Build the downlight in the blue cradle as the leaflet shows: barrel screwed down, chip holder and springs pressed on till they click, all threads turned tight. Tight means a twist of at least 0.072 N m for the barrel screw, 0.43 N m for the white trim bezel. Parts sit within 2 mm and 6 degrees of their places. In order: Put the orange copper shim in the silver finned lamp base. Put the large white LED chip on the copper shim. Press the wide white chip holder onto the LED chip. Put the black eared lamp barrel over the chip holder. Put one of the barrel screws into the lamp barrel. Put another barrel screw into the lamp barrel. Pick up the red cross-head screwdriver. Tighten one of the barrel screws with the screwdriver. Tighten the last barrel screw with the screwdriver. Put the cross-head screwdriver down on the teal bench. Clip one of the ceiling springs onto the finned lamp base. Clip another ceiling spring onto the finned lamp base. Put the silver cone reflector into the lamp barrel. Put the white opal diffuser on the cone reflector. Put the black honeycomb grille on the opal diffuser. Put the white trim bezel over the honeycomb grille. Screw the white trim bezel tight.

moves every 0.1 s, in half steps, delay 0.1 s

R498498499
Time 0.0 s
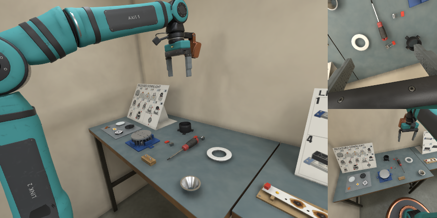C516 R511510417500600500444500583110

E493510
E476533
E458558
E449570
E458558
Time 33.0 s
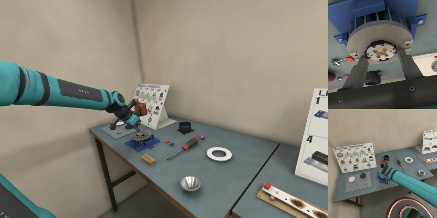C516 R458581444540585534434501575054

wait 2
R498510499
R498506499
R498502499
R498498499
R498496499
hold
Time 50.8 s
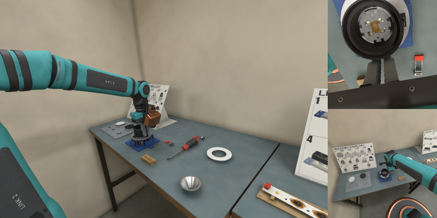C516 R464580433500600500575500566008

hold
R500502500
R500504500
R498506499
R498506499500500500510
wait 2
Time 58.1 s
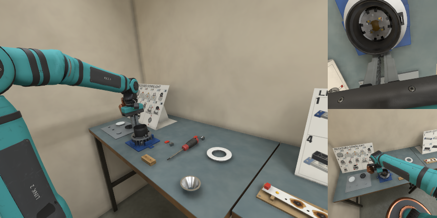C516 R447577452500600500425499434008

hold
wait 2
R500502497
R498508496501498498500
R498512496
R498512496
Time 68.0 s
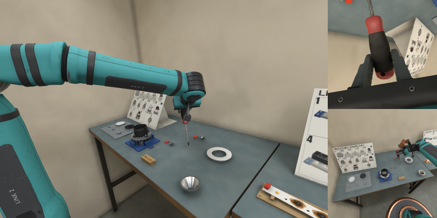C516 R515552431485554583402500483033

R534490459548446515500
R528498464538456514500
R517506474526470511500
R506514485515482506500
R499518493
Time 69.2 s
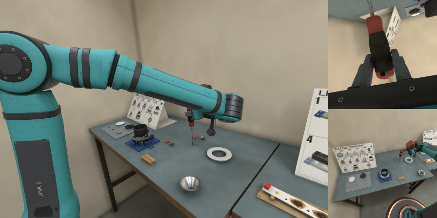C516 R520553424457529585411501455033

R498508499473490486500
R498510499463486481500
R498510499459486476500
R498508499457486474500
R498508496456486472497
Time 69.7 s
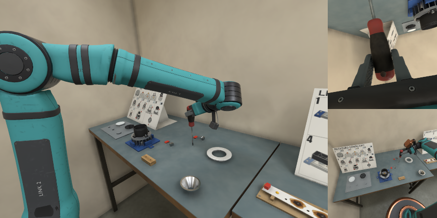C516 R520554424455549575414500449033

R499506497457484471500
R500506496457484470500
R499504497460484470497
R501504496460486469500
R499504494461484469497
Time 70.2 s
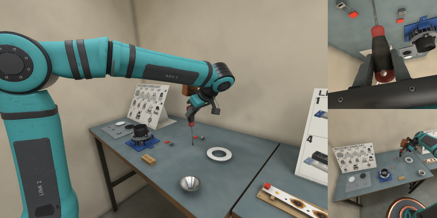C516 R520556424461576552420500439032

R499504494462484468500
R501502496462484467500
R501502496463484466500
R501502496464484465500
R501502496465486464500
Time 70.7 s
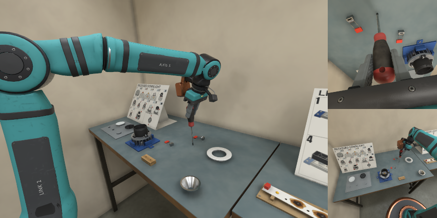C516 R520556423477594525429500430032

R501502496466486464500
R501502496465486461500
R502502496467484462500
R503502497469486466500
R502502499479490476500
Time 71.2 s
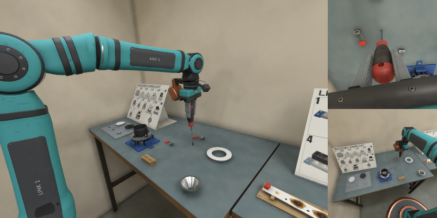C516 R521557422497600503435501424032

hold
R500502497
hold
hold
hold
R498496497499500498490
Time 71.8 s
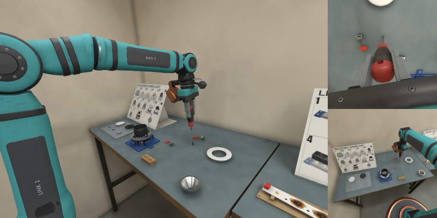C516 R521557423505600497438500421032

R498490497
R498482497
R499476498
R499480498
hold
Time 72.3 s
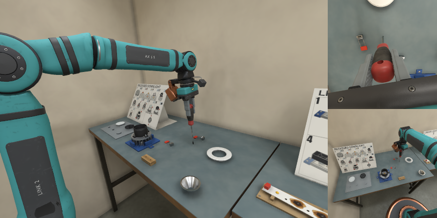C516 R521554422505600496438500421031

hold
hold
hold
R481492502501490502500
R464486506501478502500
R440480511501462502500
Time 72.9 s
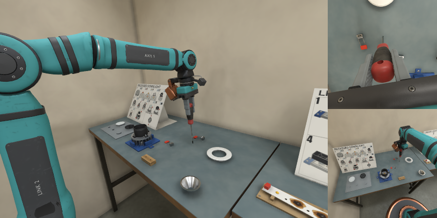C516 R519553423505600496442500419031

R424476515501450502500
R415474519501442502500
R412472518501440502500
R410472520502440504500
R409472518501440504500
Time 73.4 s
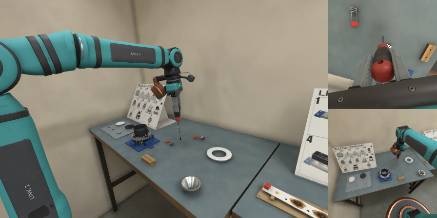C516 R505549426505600499472500404031

R410474518501440504500
R410474517501438504500
R409472517500438502500
R410472517500438502500
R408472517500440502500
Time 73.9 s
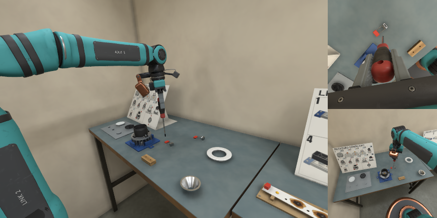C516 R487544430503600501514500401031

R409474517499440504500
R410472517499440504500
R413474515499442504500
R430486513499452502500
R448498509501466503500
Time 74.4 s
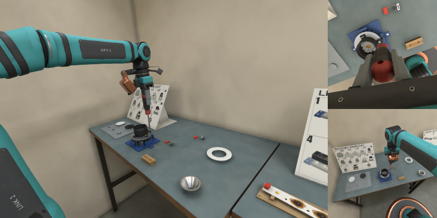C516 R469539434501600501553500415031

R471504504501480503500
hold
hold
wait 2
R497504497500500497500
R497508497
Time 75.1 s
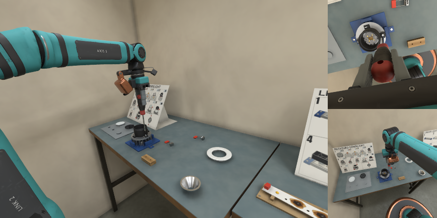C516 R464540435500600501563501422031

R497512497
R498512499
hold
hold
hold
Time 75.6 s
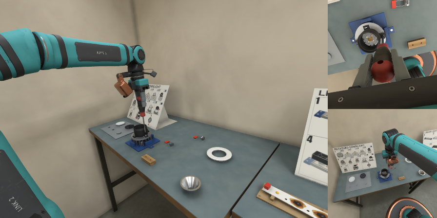C516 R464542435501600501563500422031

R500500497500544500500
R501502496500590500500
R500502493500626500500
R499502493500640500500
R498502493500644500500
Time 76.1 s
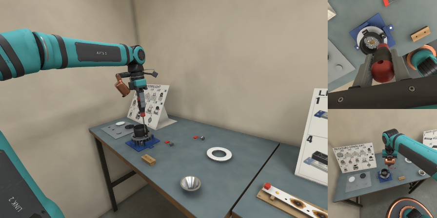C516 R464542434502600500531500405031

R497502494500646500500
R497502492502646500500
R496502493502644499500
R494500494503644501500
R493500495501644502500
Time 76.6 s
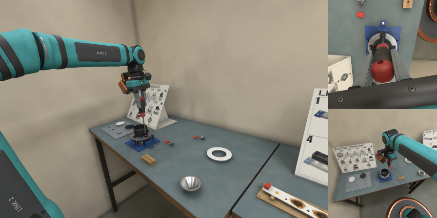C516 R464542433501600499436500423031

R493500497502644501500
R492500498502644501500
R492500500502644501500
R492500499502644500500
R492500501502644500500
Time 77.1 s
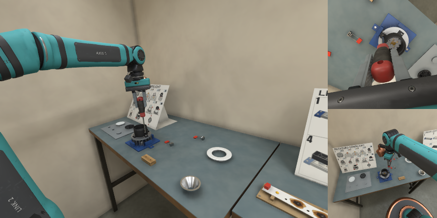C516 R463542433500600498401500512031

R492500503502646499500
R493500504502646499500
R496500504500644500500
R496500505502644501500
R497500505502644501500
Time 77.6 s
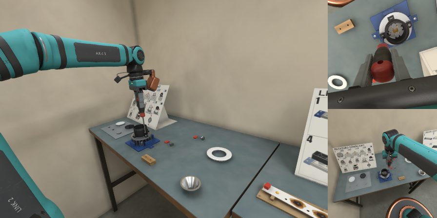C516 R462542433499600499458500591031

R499500506502644500500
R500500506500644500500
R501500506500644500500
R503500503502644499500
R504500502502644499500
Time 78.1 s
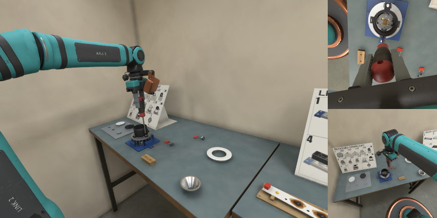C516 R462542435499600500562500578031

R504500501501644499500
R506500502500642500500
R504500500500612500500
R502500498502568500500
R500500498502530500500
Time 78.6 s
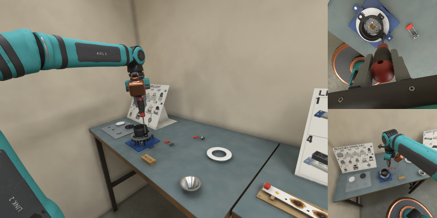C516 R463542435500600501600500503031

hold
hold
hold
R498496500500490500500
R498492500500474500500
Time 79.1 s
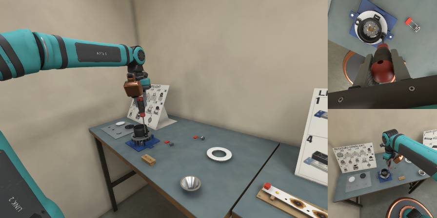C516 R463542435500600501599500489031

R496492498500436500500
R494492496502400500500
R494494496502372498500
R495496495500362498500
R495496496501358498500
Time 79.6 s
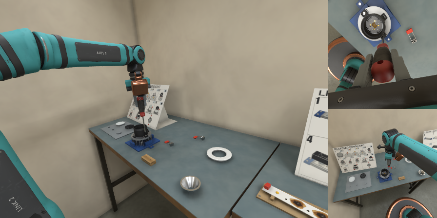C516 R463542435499600502594500535031

R494498494498356499500
R496498493500356500500
R497498492500356500500
R499496492500356500500
R498496492500356500500
